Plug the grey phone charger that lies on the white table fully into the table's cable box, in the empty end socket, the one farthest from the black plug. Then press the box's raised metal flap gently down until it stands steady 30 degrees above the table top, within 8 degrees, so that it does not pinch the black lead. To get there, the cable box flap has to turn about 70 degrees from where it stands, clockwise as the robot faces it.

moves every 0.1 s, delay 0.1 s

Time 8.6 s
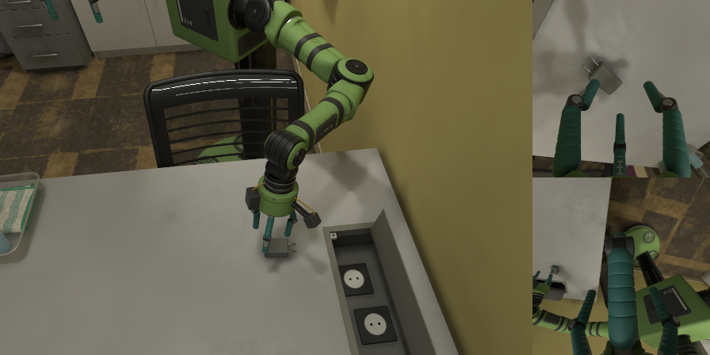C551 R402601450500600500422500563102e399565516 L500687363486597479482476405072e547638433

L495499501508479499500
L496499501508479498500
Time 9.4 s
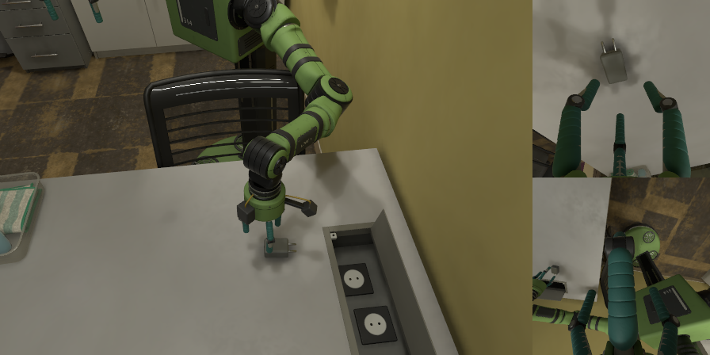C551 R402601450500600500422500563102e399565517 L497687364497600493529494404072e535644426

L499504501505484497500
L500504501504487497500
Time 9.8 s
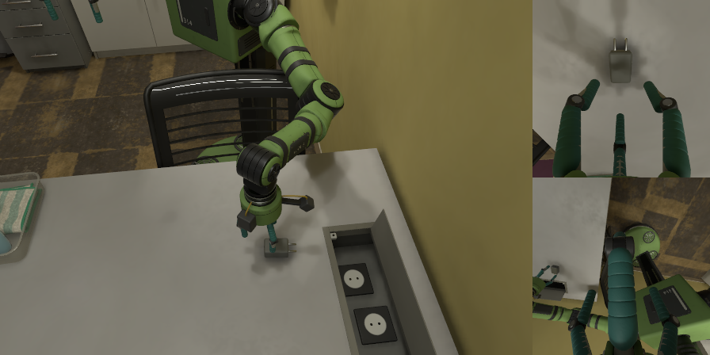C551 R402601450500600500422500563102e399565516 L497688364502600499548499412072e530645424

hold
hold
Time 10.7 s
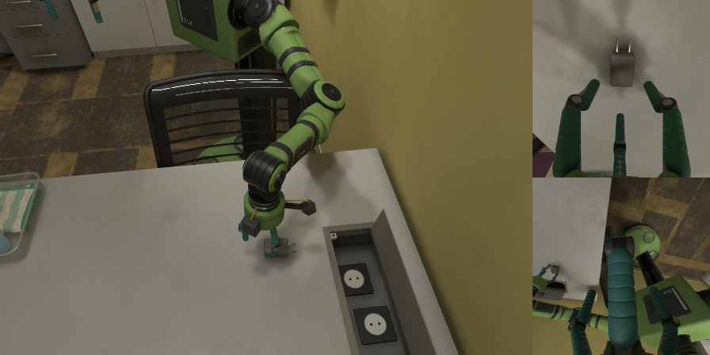C551 R402601450500600500422500563102e399565516 L497693364496600500551502414072e531647425

L500526500500500504500
L499522500
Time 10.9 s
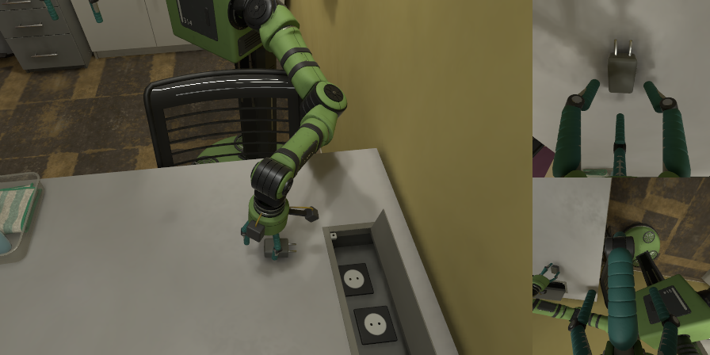C551 R402601450500600500422500563102e399565516 L498697364492600500550505414072e533648426

L499516500
L499509500
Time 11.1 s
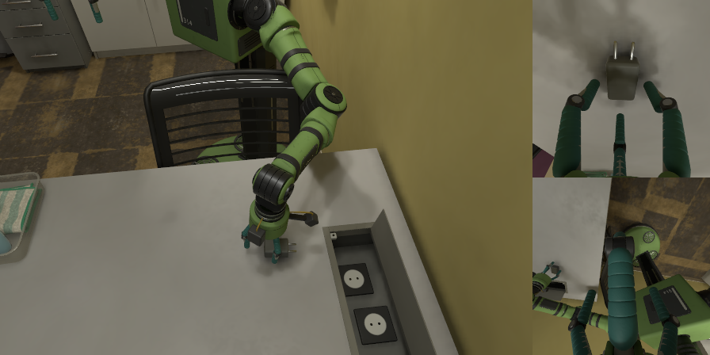C551 R402601450500600500422500563102e399565516 L497701364491600500550505414072e533650427

hold
hold
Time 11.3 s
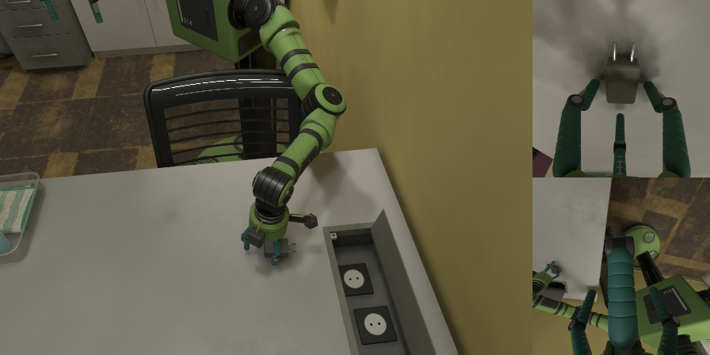C551 R402601450500600500422500563102e399565516 L497703364491600500550505414072e532650427

L500500500500500500460
L500500500500500500460
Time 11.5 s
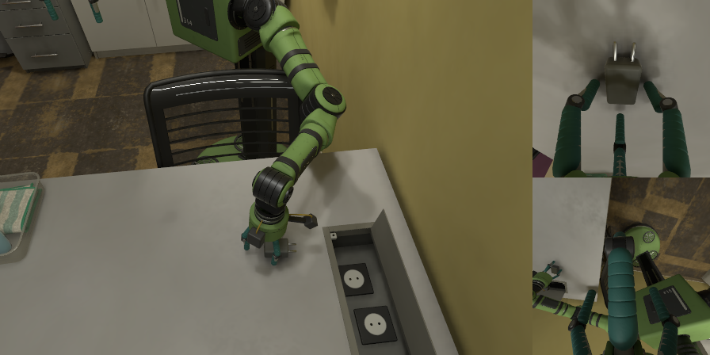C551 R402601450500600500422500563102e399565516 L497703364491600500550505414072e533650427

L500500500500500500460
L500500500500500500460
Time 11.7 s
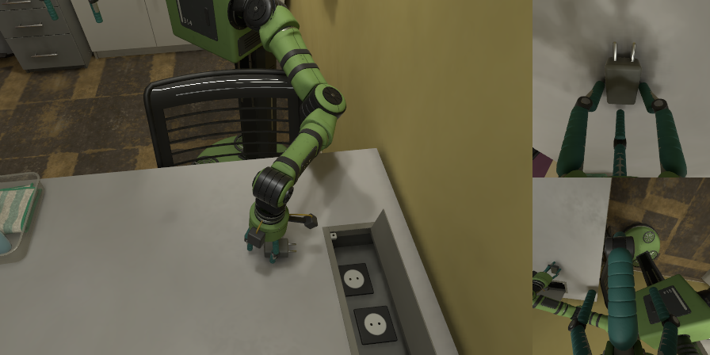C551 R402601450500600500422500563102e399565516 L497703364491600500550505414048e533650427

L500500500500500500490
L500500500500500500490
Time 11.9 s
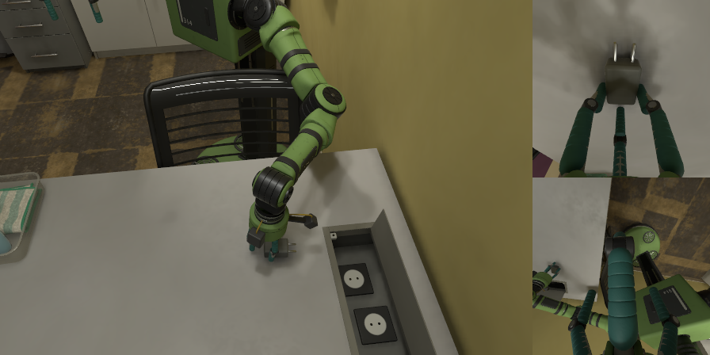C551 R402601450500600500422500563102e399565516 L497703364491600500550505414046e533650427

L500500500500500500490
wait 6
L499500500
hold
hold
R502506499496500498500 L499490501
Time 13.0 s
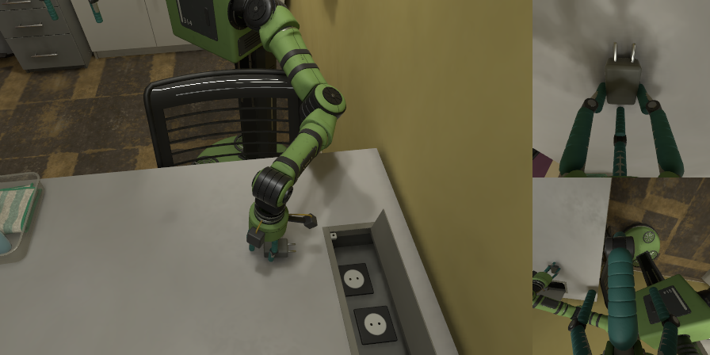C551 R402601450500600500422500563102e399565516 L497703364491600500550505414046e532650427

R504513497491500495500e478495519 L498479502499499501500
R506520495485500492500 L495465504499494503500
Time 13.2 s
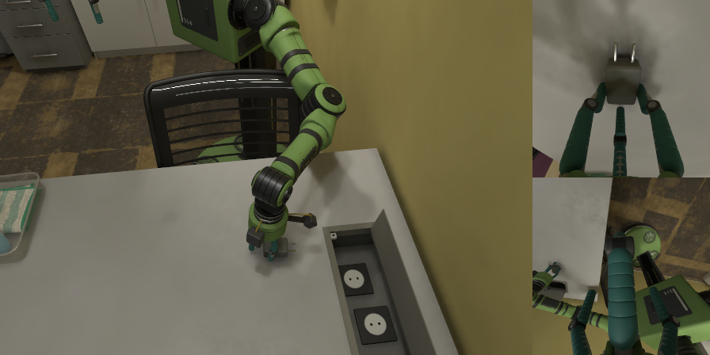C551 R403603449501600498422502563102e399565517 L497702364491600500550505414046e532650427

R507523495481499490485 L491457509498487507500
R509527493478499488500 L485450514498478512500e525482509
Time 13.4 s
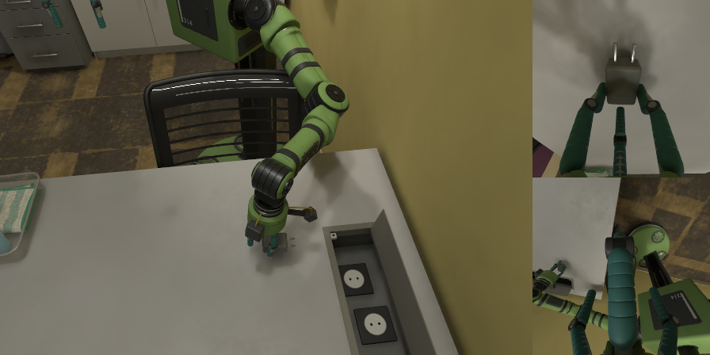C551 R404606448505599489423511563102e394564521 L496695365489599499553505415046e534649427

R512529491476499487475 L480446519498470516500
R513530489475499486500 L473444524499466519500
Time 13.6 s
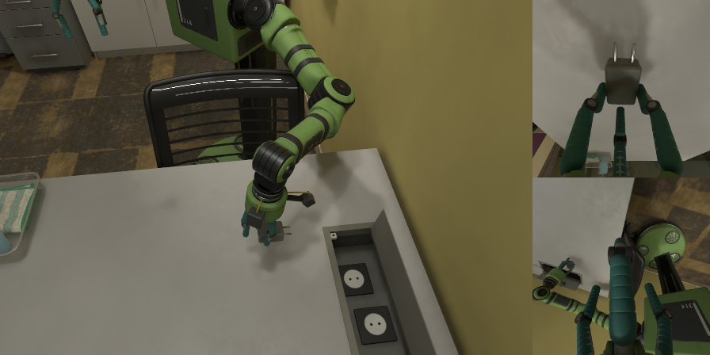C551 R405611447512597477423524560084e388563527 L494687367482598495564507423046e537646428

R513529489474499486485 L468444528500465521500
R512528488474499487500 L463447531502466522500
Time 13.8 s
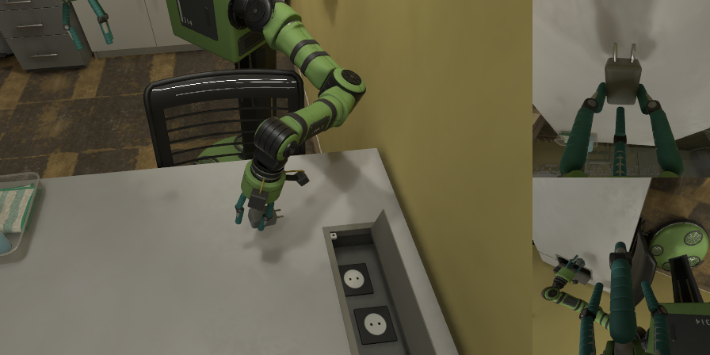C551 R408616445520591463426538555072e382563533 L489678371473596489577514438046e543642431

R512527488475499487500 L460450532504468523500e524469515
R513526487476499487500e478513511 L455453534506469524500e514487510
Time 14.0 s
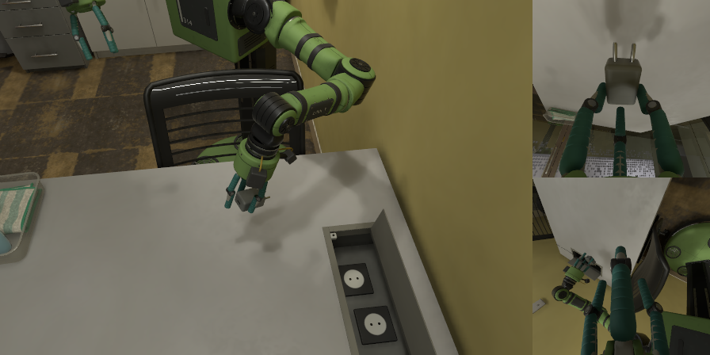C551 R410621443526583450429551548062e376565537 L483669376464592483585525454046e549637434

R513526486476499487500 L452454534507470525500e506503506
R513526485475500487500 L448457535508470526500e501508502
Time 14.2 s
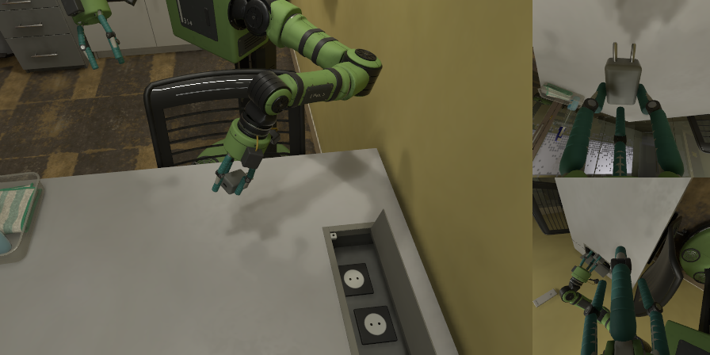C551 R412625441533573440433563539062e372568540 L475661382456587479588538471046e552633436

R513527484475500487500 L446460534509471527500e499502499
R513526484474500487500 L442464534511472528500e494500494
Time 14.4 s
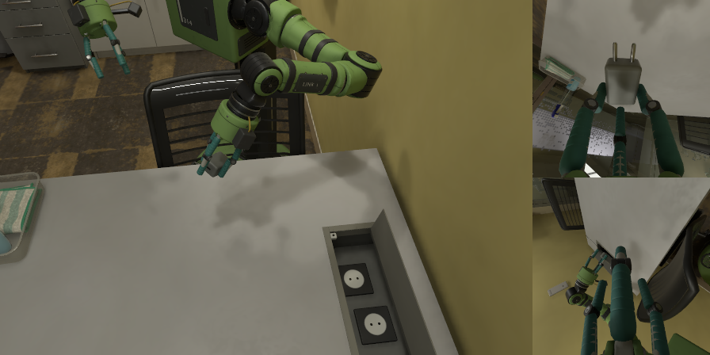C551 R414630438538561430438572529062e370570540 L467654388448581474585551488046e552634436

R514525483474499487500 L439468532513473530500e481511486
R514524482475499487500 L437474528514475530500
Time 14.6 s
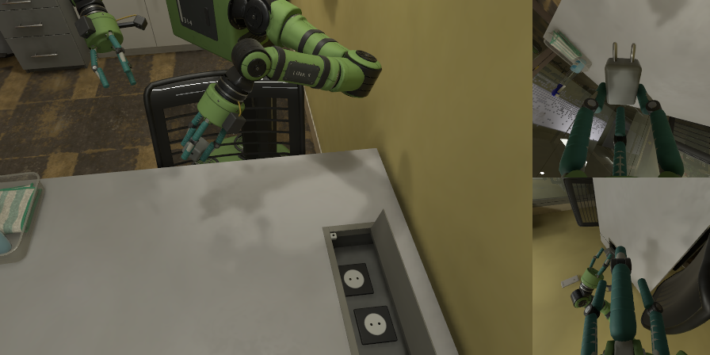C551 R417634436542547422443581518062e368572537 L458648394440574469576564505046e552634436

R513524482476499488500 L437480524514477529500
R511520484482500491500e484544467 L444486518512482525500
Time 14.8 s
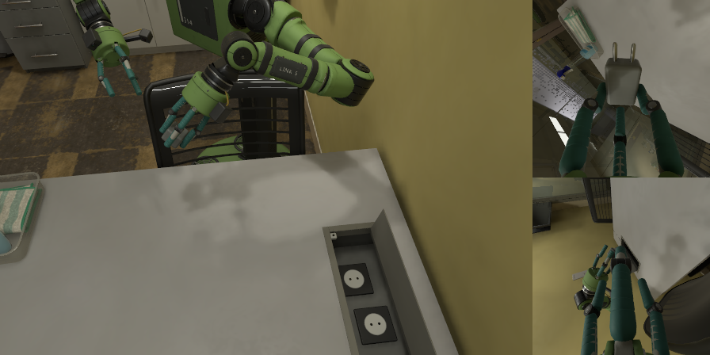C551 R419638433546532417450586505062e366577531 L447643399433565465562575521046e547637433

R509517488489501494500e489535475 L454491514509487519500
R506510492 L471495509505493512500
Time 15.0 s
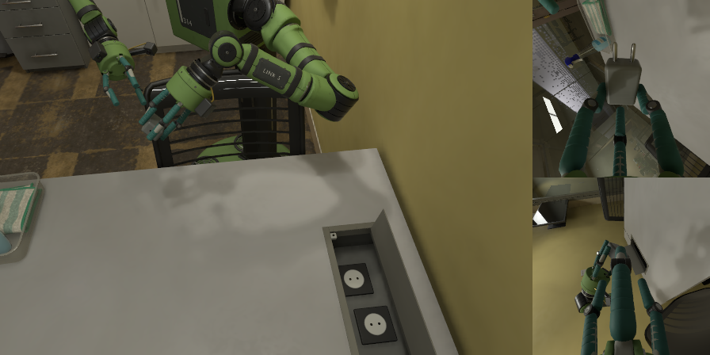C551 R421642430547520414454589496062e363585525 L437641401428558462548581533046e539644429

R504505496498500499500 L486497505
L496498502501499502500
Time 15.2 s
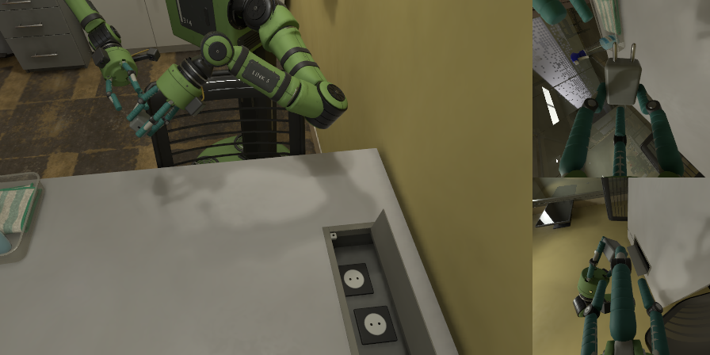C551 R422643429547517413456590494062e362590522 L432640403426554460541583537046e533648427

R501500500
L500500500
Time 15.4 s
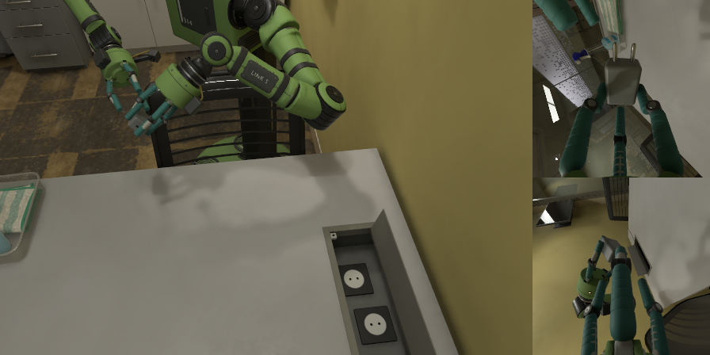C551 R422643428547517413456589493062e361590521 L432640403425554460540584538046e532649426

hold
R501500498
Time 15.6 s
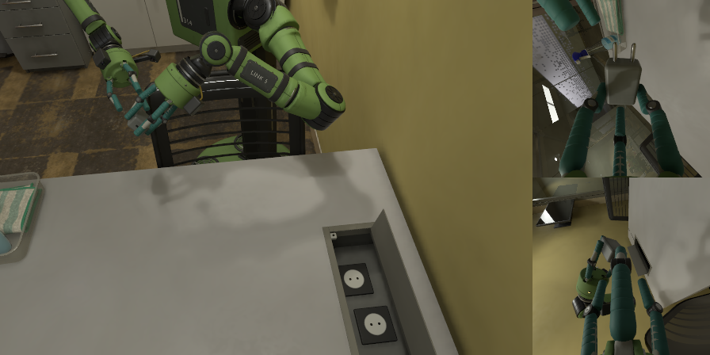C551 R422643428547517413456590493062e361591521 L432640403426554461540583538046e532649426

R504501492
R508502485
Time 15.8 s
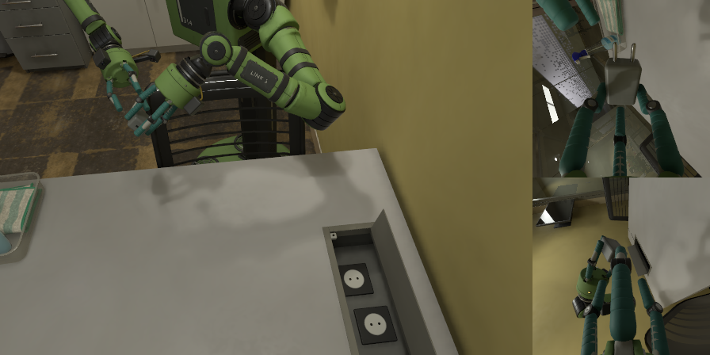C551 R422643428547517413456589493062e361590521 L432640403426554460540583538046e532649426

R512504479500501500500
R514504475499501499500
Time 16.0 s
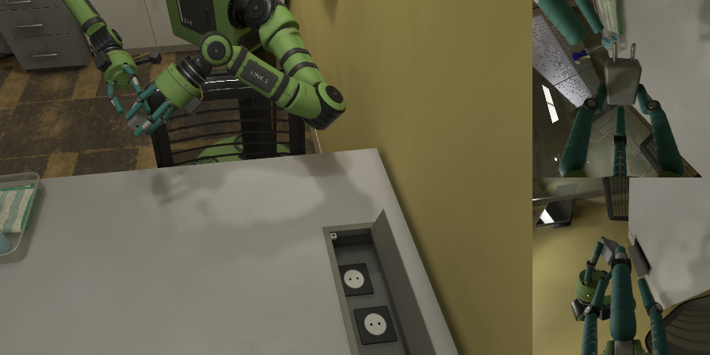C551 R424644425547517413456589493062e362591519 L432640403426554460540583538046e532649426

R515504474
R513504475
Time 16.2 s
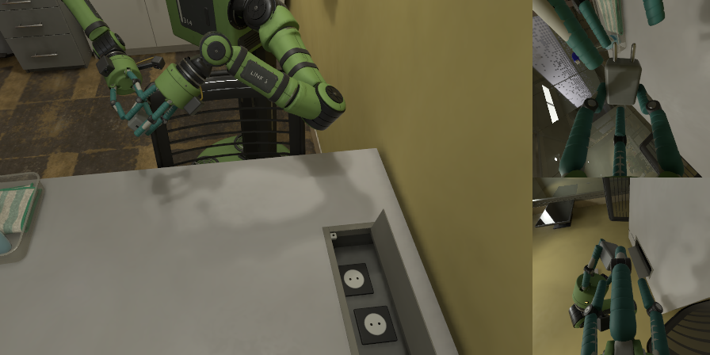C551 R426645421547516413456590493062e365592515 L432640403426554460540583538046e532649426

R510503480
R507503487
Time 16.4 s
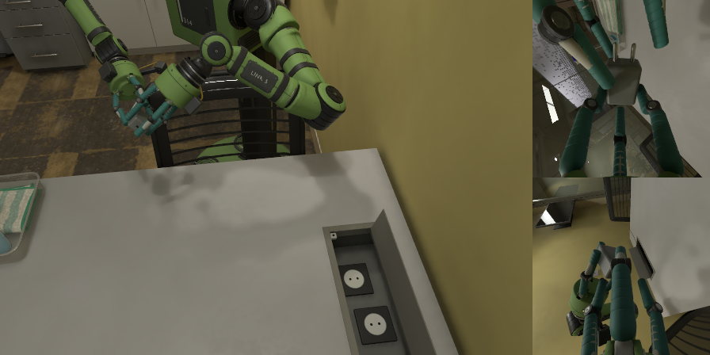C551 R428645417547516413457590493062e367593511 L432640403426554460540583538046e532649426

R504501494
R502500498
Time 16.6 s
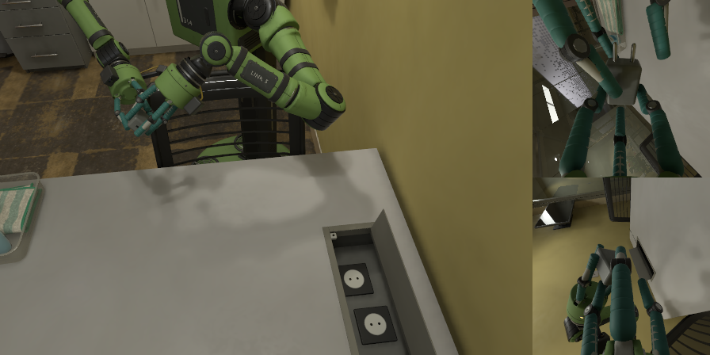C551 R430646414547516413457590493062e369594509 L432640403426554460540583538046e532649426

hold
R500500500500500500460
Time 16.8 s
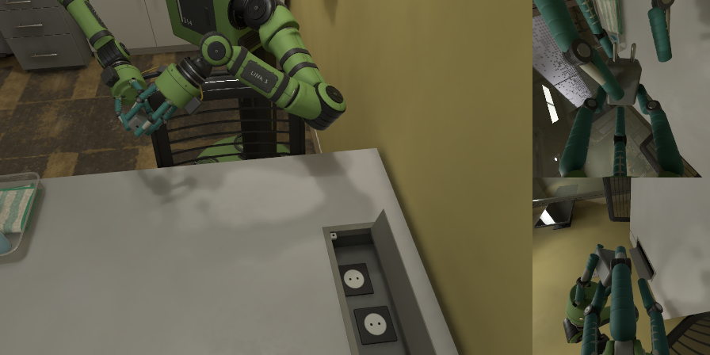C551 R430646414547516413457590493062e369595508 L432640403426554461540583538046e532649426

R500500500500500500460
R500500500500500500460
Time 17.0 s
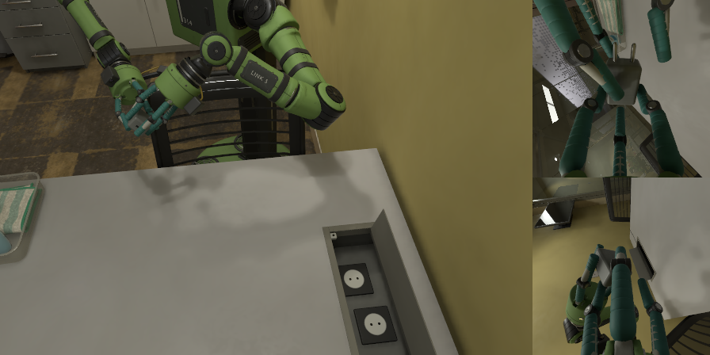C551 R430646414547516413457590493056e369595508 L432640403426554461540583538046e532649426

R500500500500500500460
R500500500500500500490
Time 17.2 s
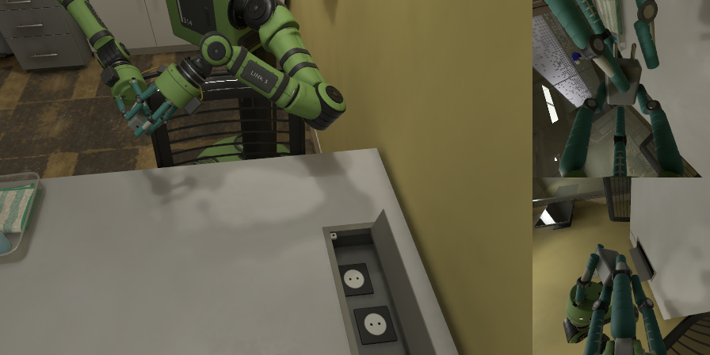C551 R430646414547516413457590493035e369595508 L432640403426554461540583538046e532649426

R500500500500500500490
R500500500500500500490 L500500500500500500516
hold
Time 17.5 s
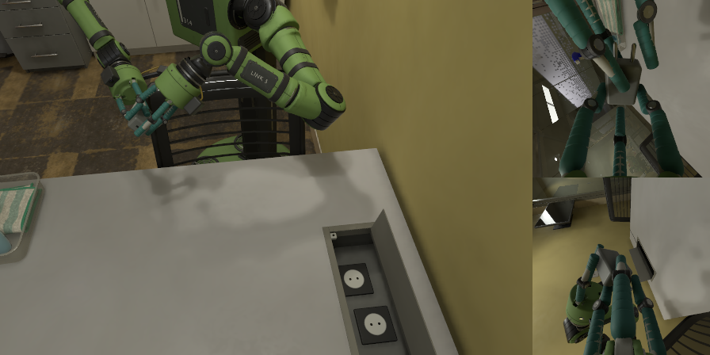C551 R430646414547516413457590493034e369595508 L432640403426554460540583538046e532649426

hold
hold
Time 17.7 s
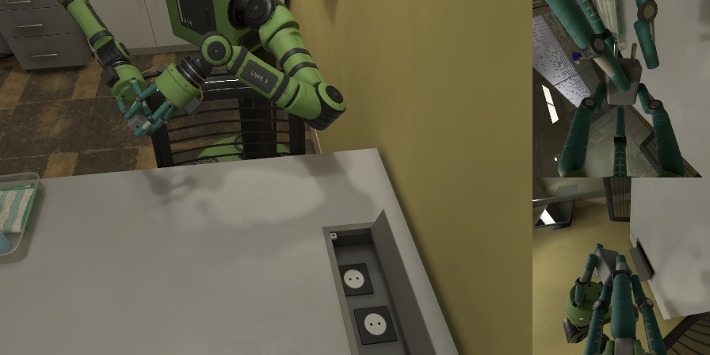C551 R430646414547516413457590493034e369595508 L432640403426554460540583538059e532649426

R500500500499499500500 L500500500501501500500
R499501499497496501500 L500500500503504500500
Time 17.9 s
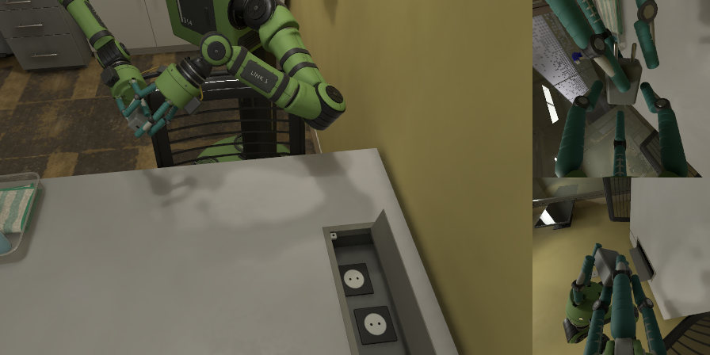C551 R430646414547516413457590493034e369595508 L432640403426554460540583538062e532649426

R497501498493492501500 L499500499506508499500
R496502498490487501500 L499501498509512498500
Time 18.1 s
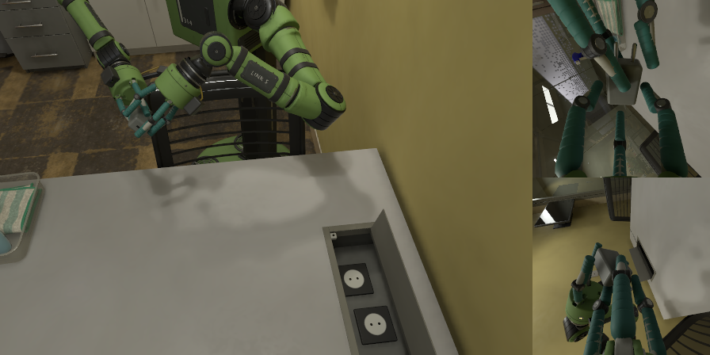C551 R430646414548515413456590491034e369596508 L432640403425554462541583538062e532649426

R494503497487484502500e475548506 L498501498512515498500
R493504497486483502500 L498501498513517498500
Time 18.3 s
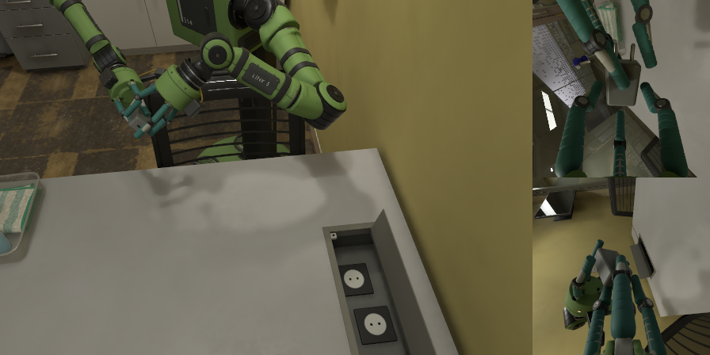C551 R430646414553511416457589484034e365601509 L432640403424557469544581539062e532648426

R493505496486484503500 L498501499513517498500
R495504496486483503500 L498501499513517498500
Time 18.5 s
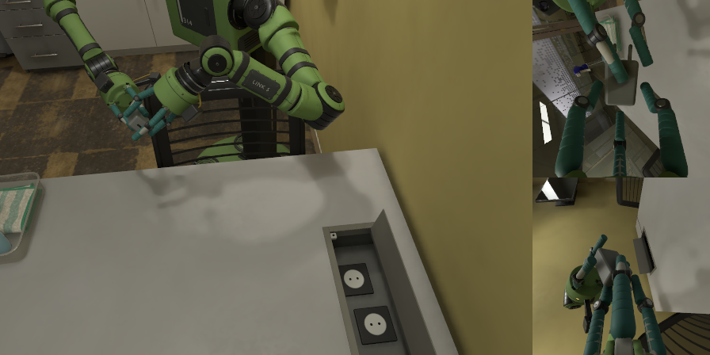C551 R428646413561505421458586473034e361609510 L431641403422560481549577541062e531648425

R497504496486482503500 L498501499513517498500
R498503496486482502500 L498501499513517498500
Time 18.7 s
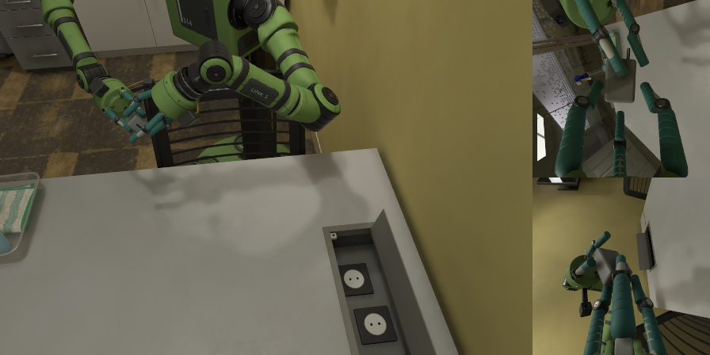C551 R427647412568499427459583462034e361613509 L431641402422562494554573541062e528649424

R498504496487482502500e516518481 L498502499513517498500
R497503496486483502500e516525481 L497502500513517498500
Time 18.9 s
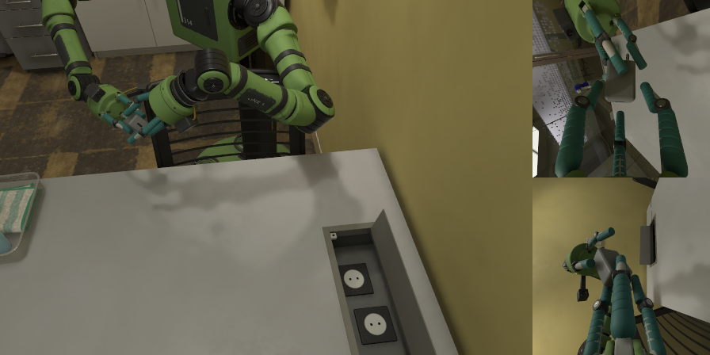C551 R427648412576495435463579451034e364614505 L431641402422563507559569541062e524649423

R497503495487483503500e519528480 L497502500513516498500
R497502495487483502500e525529478 L497502500512516498500
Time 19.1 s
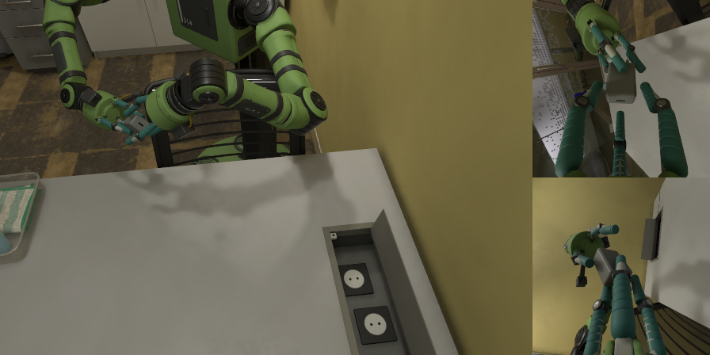C551 R426648411582491444468574441034e367618502 L431641402424562519564565540062e520649421

R498502495488485502500e529529477 L498502500511514498500
R498501495490487502500 L499501500510512498500
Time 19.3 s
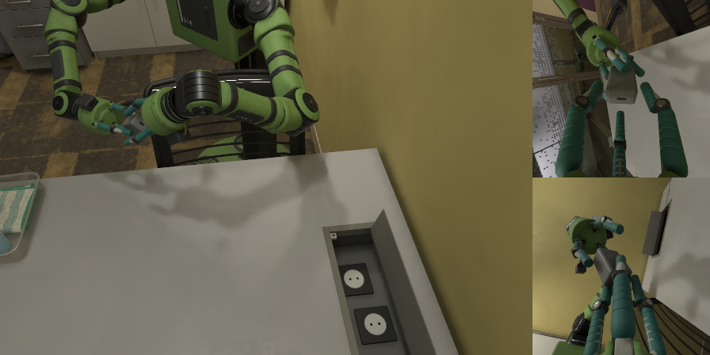C551 R426648410588488453473569433034e370623499 L430642402427561531569562539062e515648420

R499500497492491501500 L499500501507509498500
hold
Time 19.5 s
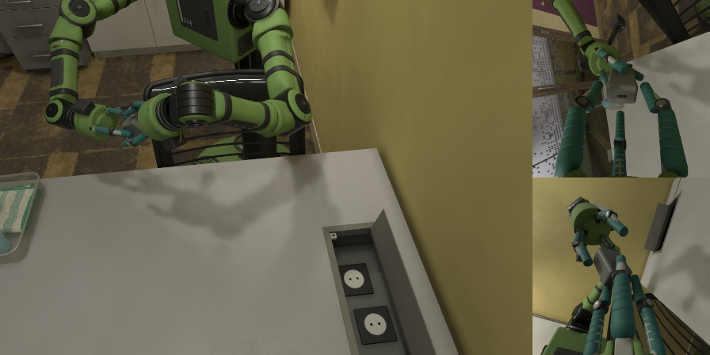C551 R425649409591487462478564426034e376628495 L430642402431560540572559537062e511647419

hold
R500499500499500500500
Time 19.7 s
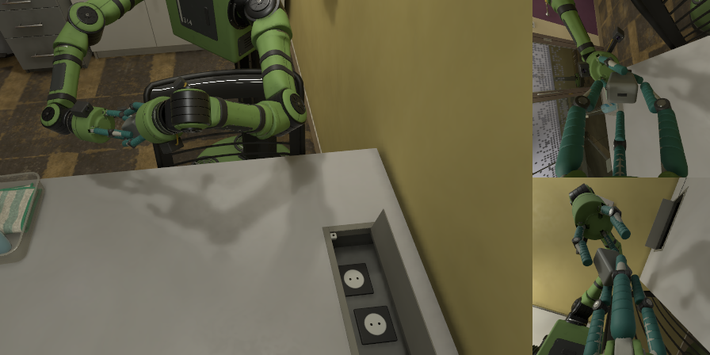C551 R425649409593486466481561423034e379631493 L430642402433559545574557536062e509646418

L500500500500500500460
L500500499500500500460
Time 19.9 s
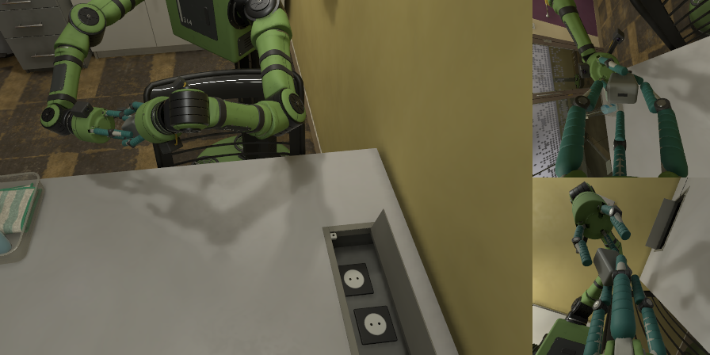C551 R425649409593486466481561423034e379631493 L430642402434559546575556535062e508646418

R500500500 L500500499500500500460
L500500500500500500460
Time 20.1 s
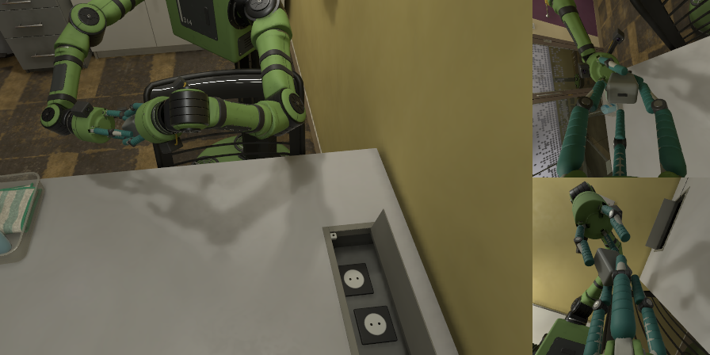C551 R425649409593486466481561423034e380631493 L430642402434559546575556535048e508646418

L500500500500500500490
L500500500500500500490
